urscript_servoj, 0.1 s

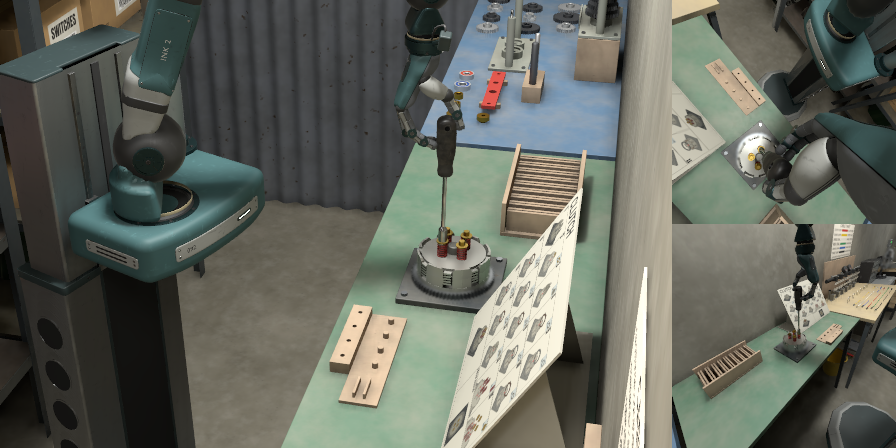R joints -40 10 101 70 -167, 430 287 298, 53 27 -80, -71 -37 -60, 37, tips 15 21 124, 23 72 125, 6 74 125. Torso joints 663. Base. Camera 1182 -1097 1041, -50 71 -50, 83 56 -2
servoj([-0.7063, 0.1748, 1.7589, 1.2160, -2.9147])
rq_move(157)
set_thumb([0.015, 0.021, 0.124])
set_index([0.023, 0.072, 0.125])
set_middle([0.006, 0.074, 0.125])
set_torso([0.663])
set_base([0.000, 0.000, 0.0000])

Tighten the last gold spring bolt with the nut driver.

servoj([-0.7321, 0.2151, 1.7099, 1.2203, -2.4295])
rq_move(196)
set_thumb([0.016, 0.031, 0.122])
set_index([0.023, 0.067, 0.124])
set_middle([0.006, 0.067, 0.123])
set_base([0.000, 0.000, -0.0002])
